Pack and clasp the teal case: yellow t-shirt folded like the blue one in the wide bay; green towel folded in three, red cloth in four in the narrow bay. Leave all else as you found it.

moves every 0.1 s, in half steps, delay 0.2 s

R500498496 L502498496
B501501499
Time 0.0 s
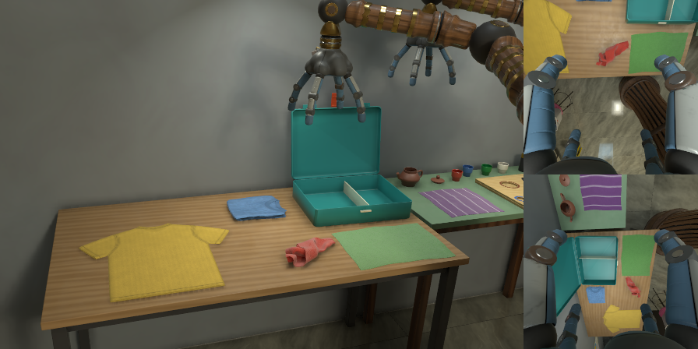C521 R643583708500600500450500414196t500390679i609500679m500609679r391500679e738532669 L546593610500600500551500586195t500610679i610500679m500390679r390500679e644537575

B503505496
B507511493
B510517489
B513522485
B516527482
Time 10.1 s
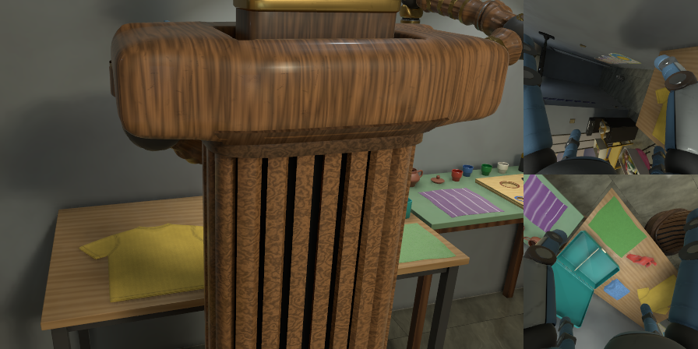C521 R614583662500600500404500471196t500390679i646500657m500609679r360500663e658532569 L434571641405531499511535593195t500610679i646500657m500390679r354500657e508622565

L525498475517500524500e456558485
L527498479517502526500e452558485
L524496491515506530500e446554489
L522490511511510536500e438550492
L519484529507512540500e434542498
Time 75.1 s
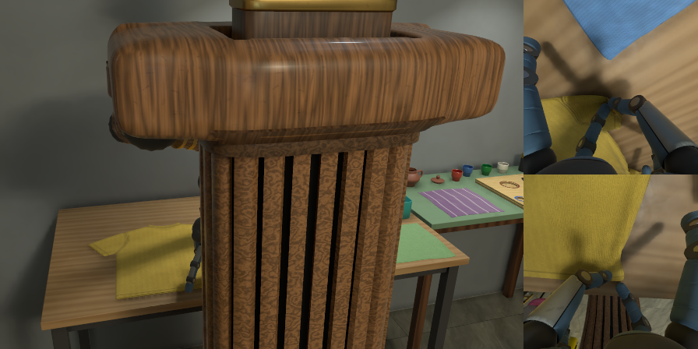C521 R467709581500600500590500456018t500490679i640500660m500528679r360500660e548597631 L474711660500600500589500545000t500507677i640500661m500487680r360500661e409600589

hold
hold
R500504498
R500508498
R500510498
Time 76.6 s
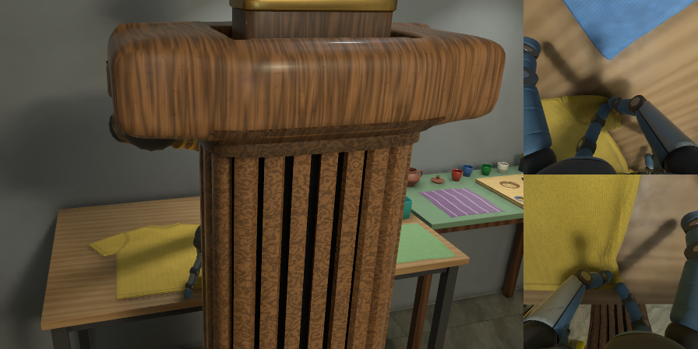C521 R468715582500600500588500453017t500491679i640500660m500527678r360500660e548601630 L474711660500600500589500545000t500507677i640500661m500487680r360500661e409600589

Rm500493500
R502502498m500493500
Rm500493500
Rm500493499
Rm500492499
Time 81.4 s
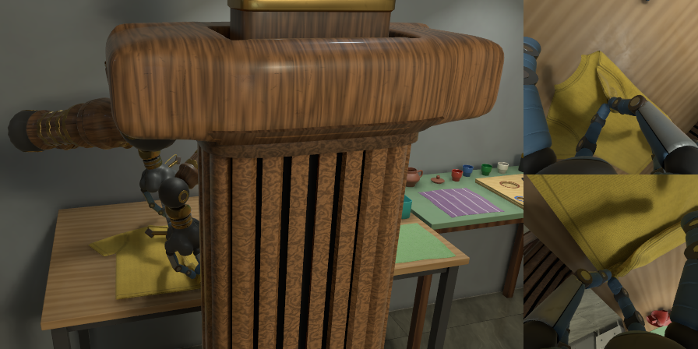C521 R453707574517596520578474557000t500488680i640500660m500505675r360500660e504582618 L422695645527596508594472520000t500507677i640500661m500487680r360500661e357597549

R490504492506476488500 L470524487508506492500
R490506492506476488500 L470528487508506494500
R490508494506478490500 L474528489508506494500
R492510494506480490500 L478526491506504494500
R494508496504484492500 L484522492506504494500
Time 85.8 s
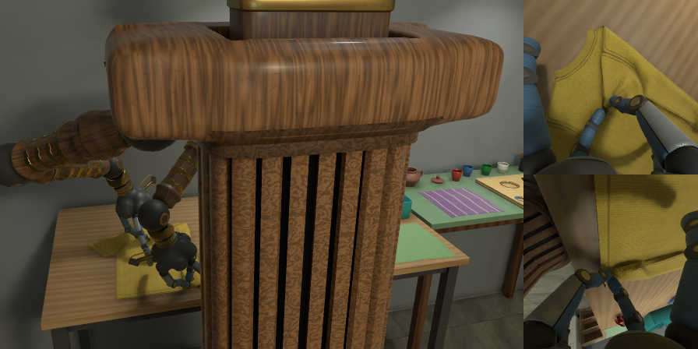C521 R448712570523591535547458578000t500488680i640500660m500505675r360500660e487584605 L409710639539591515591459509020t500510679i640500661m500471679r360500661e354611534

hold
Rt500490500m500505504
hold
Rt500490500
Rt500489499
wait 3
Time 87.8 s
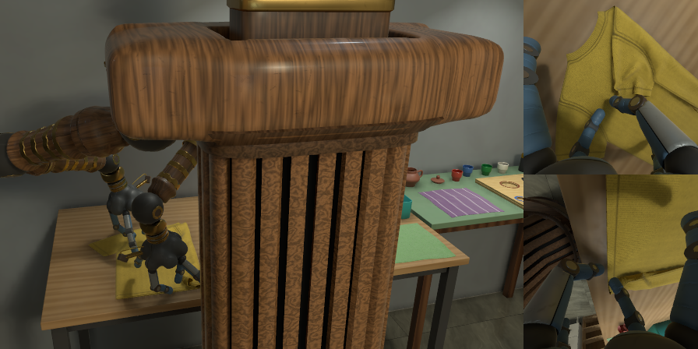C521 R438709564516596525548471583019t500470679i640500660m500509679r360500660e489583607 L398708636528595511595471509020t500510679i640500661m500470679r360500661e350603534

R468470493490496508500 L472474489496504512500
R468476493490498508500 L470474491496504512500
R468484491490498506500 L470480489496504512500
R466490493490498506500 L468484489496504512500
R464496491490498506500 L468492489496502512500
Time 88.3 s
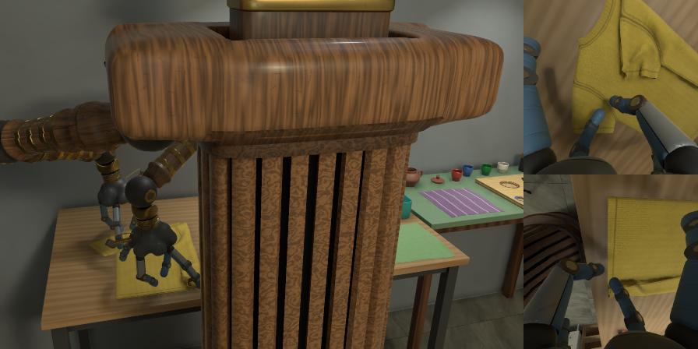C521 R429702562509598515547483586019t500470679i640500660m500509679r360500660e491580609 L388701633518598507598482506020t500510679i640500661m500470679r360500661e348594534

R464498495492500506500 L466496489496502510500
R464498497494500506500 L466498489496500508500
R462498497494500506500 L466496491498500510500
R462500499494500506500 L466496491498500510500
R464498501494500506500 L466496491498500508500
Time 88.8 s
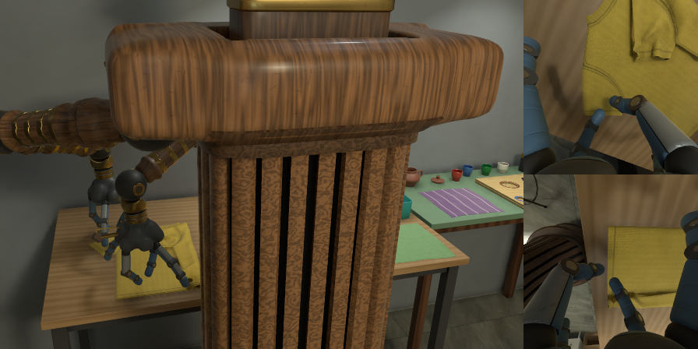C521 R418701560505600507547492588019t500470679i640500660m500509679r360500660e490583608 L378700630509600503599491505020t500510679i640500661m500470679r360500661e347590534

R466498499494500506500 L468498493498500508500
R470498499496500506500 L472498493498500508500
R478498501496500504500 L480498493498500506500
R486498500 L486498496498500504500
R494498498
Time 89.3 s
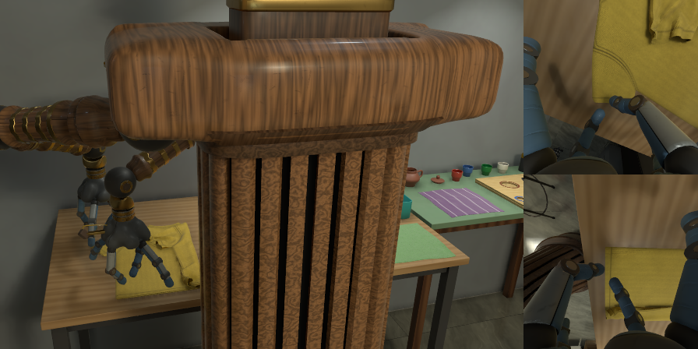C521 R408701560501600501547498588019t500470679i640500660m500509679r360500660e489586606 L369700628501600501600499505020t500510679i640500661m500470679r360500661e346587534

R500498498500500502500
L502496498
hold
R502500498 L502498498
R500506500 L502506500
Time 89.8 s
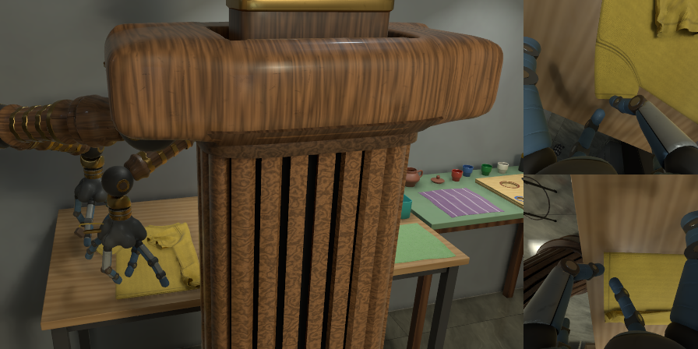C521 R406701560500600500547500588019t500470679i640500660m500509679r360500660e489586606 L367700628500600500600500505020t500510679i640500661m500470679r360500661e346587534

R500512502500502500500 L502512502500502500500
R500516504500504500500 L502518502500504500500
R500518506500504500500 L502522504500504502500
R500520506500504500500 L502524504500504502500
R500520506500504502500 L502522502500504500500
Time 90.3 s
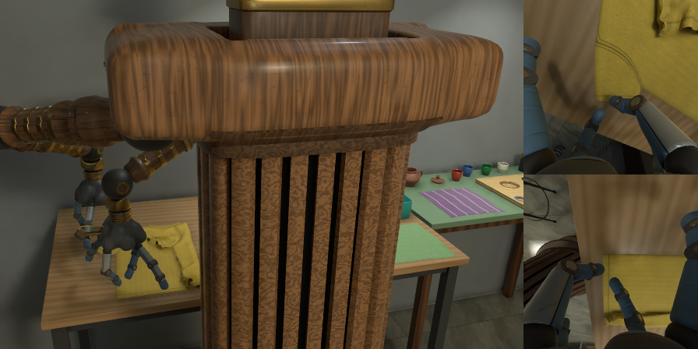C521 R406705561500600500549500587019t500470679i640500660m500509679r360500660e488589605 L367704629500600500600500503020t500510679i640500661m500470679r360500661e348590536

R500516506502504502500 L500518502
R500512504 L500514502502502500500
R502508500500502500500 L502508500
R502502498
hold
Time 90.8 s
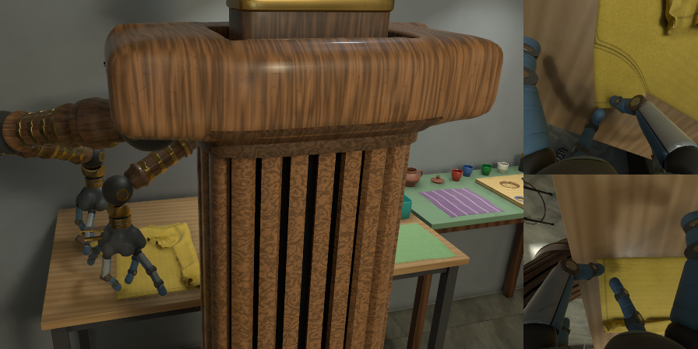C521 R405709563500600500552500586019t500470679i640500660m500509679r360500660e488591604 L367709630500600500600500500020t500510679i640500661m500470679r360500661e349593537

hold
R502502498 L502502498
R502508498 L500506498
R502512498 L500510500
R500512496 L500512500
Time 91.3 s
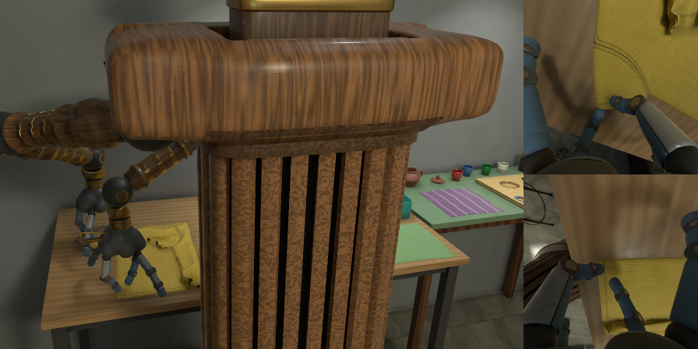C521 R405711562500600500552500585019t500470679i640500660m500509679r360500660e488592604 L367711630500600500600500500020t500510679i640500661m500470679r360500661e349593537

R500514496 L500514498
R502514496 L500512498
R502512496 L500510500
R502510496 L502508500
L502504498
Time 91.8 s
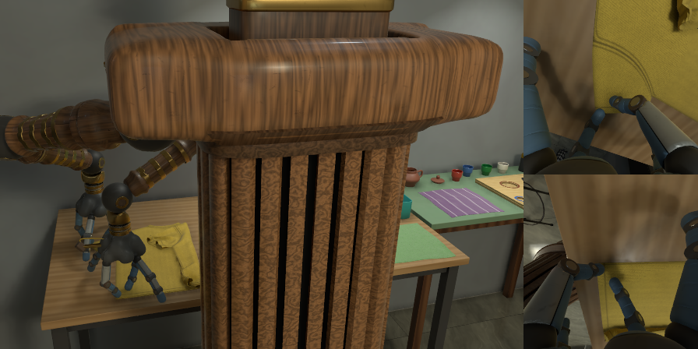C521 R404715562500600500552500585019t500471679i640500660m500509679r360500660e487595602 L366715630500600500600500500020t500510679i640500661m500470679r360500661e350596538

hold
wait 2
Lm500505500
Lm500507500
Lm500507500
Lm500507500
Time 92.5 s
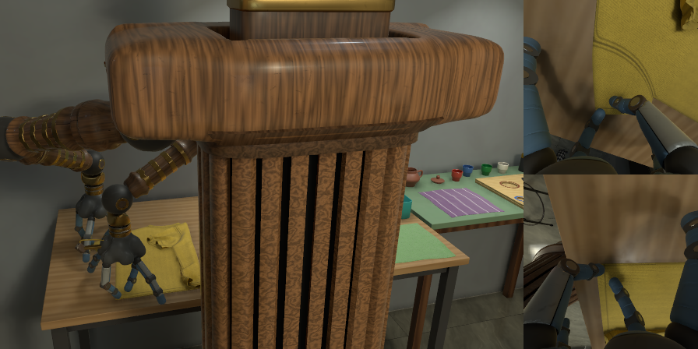C521 R404715562500600500552500585018t500471678i640500660m500509678r360500660e487595602 L366715630500600500600500500016t500509679i640500661m500474679r360500661e350596538

Lm500507500
Lm500507500
Lm500507499
Lm500509498
Lm500510497
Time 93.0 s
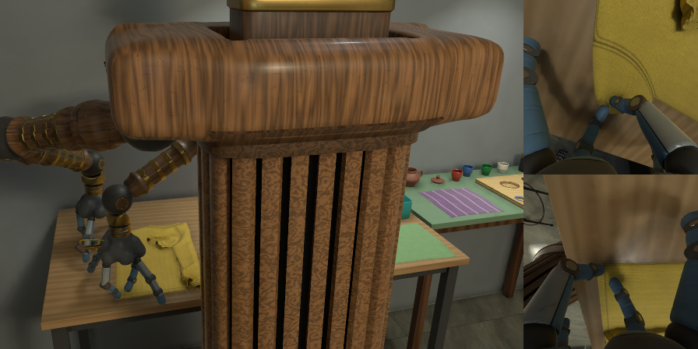C521 R404715562500600500552500585018t500471678i640500660m500509678r360500660e487595602 L366715630500600500600500500004t500509679i640500661m500485678r360500661e350596538

Lm500510496
hold
hold
hold
Rt500509502
Rt500510501
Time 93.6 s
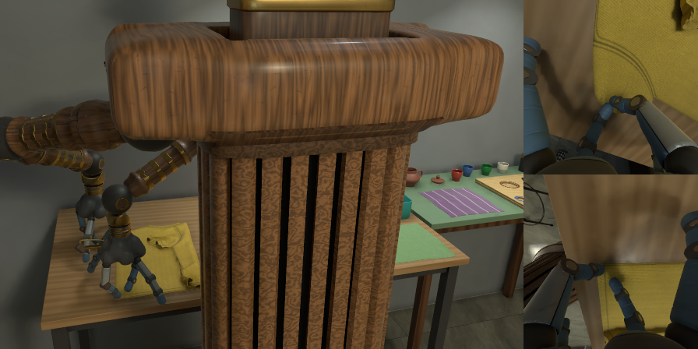C521 R404715562500600500552500585018t500471678i640500660m500509678r360500660e487595602 L366715630500600500600500500000t500510679i640500661m500493676r360500661e350596538

Rt500510501
Rt500513498
Rt500514496
Rt500513496
hold
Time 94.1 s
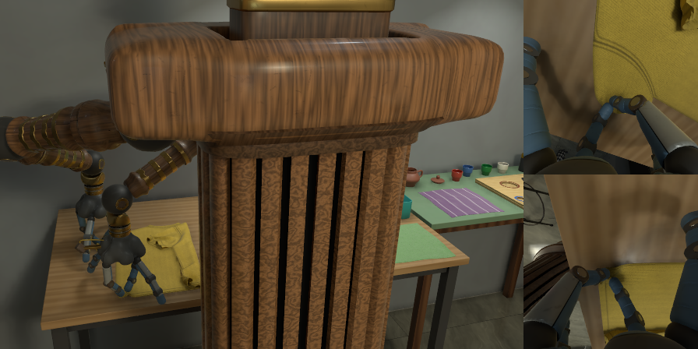C521 R404715562500600500552500585000t500490678i640500660m500509678r360500660e487595602 L366715630500600500600500500000t500510679i640500661m500494676r360500661e350596538

hold
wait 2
R506496500500502500500 L506494498
R510490502500506500500 L510486500
R512484502500512500500 L514474500
R514480502500514500500 L518464502500498500500
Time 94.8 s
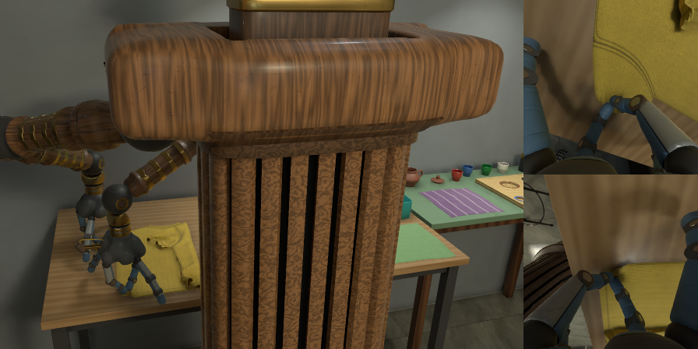C521 R405714562500600500554500584000t500495676i640500660m500511679r360500660e487594603 L367714630500600500600500500000t500511679i640500661m500494676r360500661e350596538

R516482500500516500500 L520462503500496500500
R514488500500516500500 L524462503500496500500
R512490500500516500500 L526464505500496500500
R512490500500516500500 L526466505498496500500e504494508
R512492500500516500500 L528468505498494500500
